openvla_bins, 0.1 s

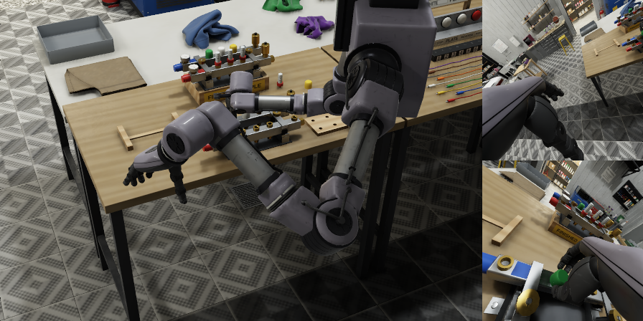R -31 -162 2236, 0 77 64, -16 -63 76, 32, tips 15 24 124, 23 70 125, 5 71 125, -12 43 56, -28 40 51. L -167 57 1360, 1 79 62, 76 40 -52, 96, tips 15 12 123, 26 -105 124, 5 -106 125, -16 -106 122, -40 -102 103. Base. Camera 1335, -1 -79 -61

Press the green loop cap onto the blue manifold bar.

128 124 125 128 128 128 106 128 128 128 128 128 128 128 128 128 128 128 128 128 127 129 128 128 128 128 128 128 255 128 128 128 128 128 128 128 128 128 128 128 128 128 128 128 128 128 128
